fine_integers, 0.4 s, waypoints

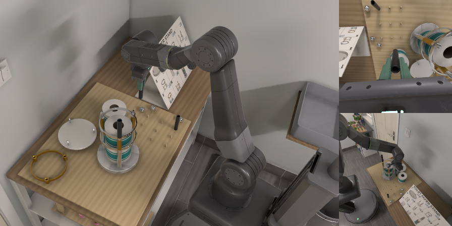R 577 -126 1048, 1 0 -100, -21 98 -1, 17. Base. Camera 39 702 2066, 27 -58 -76, -83 -54 11
57653,-12607,104847,-3346,31153,-74,1720,0,0,0

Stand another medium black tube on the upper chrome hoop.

60760,-331,111728,-3351,31167,-43,0,-7,7,-1
